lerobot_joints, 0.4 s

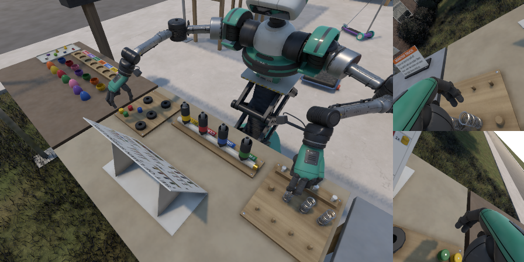R joints 103 55 -91 68 -108 57 -149, 690 -411 106, 0 -2 -100, 97 -22 0, 68, tips 15 6 124, 24 88 126, 6 89 125, -10 40 66, -21 39 60. L joints 87 75 -71 106 58 -74 56, 568 379 117, 0 -1 -100, -92 -38 1, 44, tips 15 -17 124, 24 -76 125, 7 -76 125, -10 -40 66, -21 -39 59. Torso joints 180. Base. Camera 991 375 699, -48 -48 -73, -67 74 -3
{"right_j1.pos": 102.7, "right_j2.pos": 55.4, "right_j3.pos": -91.1, "right_j4.pos": 68.4, "right_j5.pos": -108.5, "right_j6.pos": 57.2, "right_j7.pos": -148.8, "right_grip.pos": 71, "right_thumb_x.pos": 15.1, "right_thumb_y.pos": 5.8, "right_thumb_z.pos": 124.4, "right_index_x.pos": 23.8, "right_index_y.pos": 88.4, "right_index_z.pos": 125.6, "right_middle_x.pos": 6.2, "right_middle_y.pos": 88.8, "right_middle_z.pos": 125.3, "right_ring_x.pos": -10.1, "right_ring_y.pos": 40.4, "right_ring_z.pos": 66.4, "right_little_x.pos": -21.0, "right_little_y.pos": 39.4, "right_little_z.pos": 59.7, "left_j1.pos": 87.0, "left_j2.pos": 74.9, "left_j3.pos": -71.0, "left_j4.pos": 106.4, "left_j5.pos": 58.2, "left_j6.pos": -73.6, "left_j7.pos": 56.3, "left_grip.pos": 45, "left_thumb_x.pos": 14.8, "left_thumb_y.pos": -17.3, "left_thumb_z.pos": 124.3, "left_index_x.pos": 24.1, "left_index_y.pos": -75.8, "left_index_z.pos": 125.0, "left_middle_x.pos": 6.7, "left_middle_y.pos": -76.1, "left_middle_z.pos": 125.2, "left_ring_x.pos": -9.8, "left_ring_y.pos": -40.4, "left_ring_z.pos": 66.1, "left_little_x.pos": -21.2, "left_little_y.pos": -39.3, "left_little_z.pos": 59.2, "t1.pos": 180.0, "forward.pos": 0.0, "left.pos": 0.0, "turn_left.pos": 0.0}

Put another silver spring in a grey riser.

{"right_j1.pos": 102.7, "right_j2.pos": 55.4, "right_j3.pos": -91.1, "right_j4.pos": 68.4, "right_j5.pos": -108.5, "right_j6.pos": 57.2, "right_j7.pos": -148.8, "right_grip.pos": 71, "right_thumb_x.pos": 15.2, "right_thumb_y.pos": 5.5, "right_thumb_z.pos": 124.4, "right_index_x.pos": 23.8, "right_index_y.pos": 88.6, "right_index_z.pos": 125.6, "right_middle_x.pos": 6.0, "right_middle_y.pos": 89.3, "right_middle_z.pos": 125.3, "right_ring_x.pos": -10.2, "right_ring_y.pos": 40.7, "right_ring_z.pos": 66.0, "right_little_x.pos": -21.5, "right_little_y.pos": 39.4, "right_little_z.pos": 59.0, "left_j1.pos": 86.1, "left_j2.pos": 75.6, "left_j3.pos": -71.1, "left_j4.pos": 105.4, "left_j5.pos": 57.4, "left_j6.pos": -72.6, "left_j7.pos": 56.2, "left_grip.pos": 46, "left_thumb_x.pos": 14.9, "left_thumb_y.pos": -16.9, "left_thumb_z.pos": 124.4, "left_index_x.pos": 24.1, "left_index_y.pos": -75.4, "left_index_z.pos": 125.0, "left_middle_x.pos": 6.7, "left_middle_y.pos": -75.8, "left_middle_z.pos": 125.2, "left_ring_x.pos": -9.9, "left_ring_y.pos": -40.6, "left_ring_z.pos": 66.2, "left_little_x.pos": -21.4, "left_little_y.pos": -39.8, "left_little_z.pos": 58.7, "t1.pos": 180.1, "forward.pos": 0.0, "left.pos": -0.1, "turn_left.pos": 0.0}
